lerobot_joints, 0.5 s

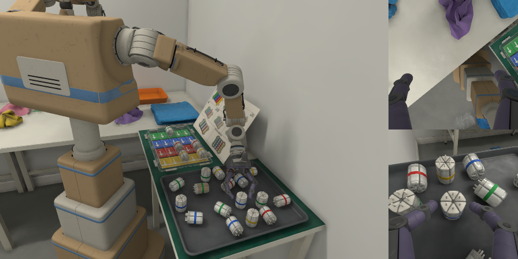R joints 59 60 -125 66 -74 -1 -10, 41 -633 45, -69 -29 -66, -39 92 0, 49, tips 0 -33 146, 0 33 146. L joints 125 24 -111 91 -84 31 -117, 413 229 373, 0 0 -100, 0 -100 0, 126, tips 0 75 146, 0 -74 147. Torso joints 611. Base. Camera -632 -662 634, 85 28 -45, 34 -94 5
{"right_j1.pos": 58.5, "right_j2.pos": 59.9, "right_j3.pos": -125.3, "right_j4.pos": 65.8, "right_j5.pos": -73.7, "right_j6.pos": -1.2, "right_j7.pos": -9.6, "right_grip.pos": 39, "right_thumb_x.pos": 0.0, "right_thumb_y.pos": -33.1, "right_thumb_z.pos": 145.7, "right_index_x.pos": 0.0, "right_index_y.pos": 32.6, "right_index_z.pos": 146.2, "left_j1.pos": 124.7, "left_j2.pos": 23.7, "left_j3.pos": -110.9, "left_j4.pos": 90.7, "left_j5.pos": -84.0, "left_j6.pos": 31.1, "left_j7.pos": -117.2, "left_grip.pos": 100, "left_thumb_x.pos": 0.0, "left_thumb_y.pos": 74.6, "left_thumb_z.pos": 146.0, "left_index_x.pos": 0.0, "left_index_y.pos": -74.0, "left_index_z.pos": 146.6, "t1.pos": 611.3, "forward.pos": 0.0, "left.pos": 0.0, "turn_left.pos": 0.0}

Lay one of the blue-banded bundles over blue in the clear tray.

{"right_j1.pos": 58.6, "right_j2.pos": 59.9, "right_j3.pos": -125.3, "right_j4.pos": 65.8, "right_j5.pos": -73.7, "right_j6.pos": -1.2, "right_j7.pos": -9.6, "right_grip.pos": 26, "right_thumb_x.pos": 0.0, "right_thumb_y.pos": -24.4, "right_thumb_z.pos": 145.8, "right_index_x.pos": 0.0, "right_index_y.pos": 24.8, "right_index_z.pos": 146.2, "left_j1.pos": 124.7, "left_j2.pos": 23.7, "left_j3.pos": -110.9, "left_j4.pos": 90.7, "left_j5.pos": -84.0, "left_j6.pos": 31.1, "left_j7.pos": -117.2, "left_grip.pos": 100, "left_thumb_x.pos": 0.0, "left_thumb_y.pos": 74.6, "left_thumb_z.pos": 146.0, "left_index_x.pos": 0.0, "left_index_y.pos": -74.0, "left_index_z.pos": 146.6, "t1.pos": 611.3, "forward.pos": 0.0, "left.pos": 0.1, "turn_left.pos": 0.0}
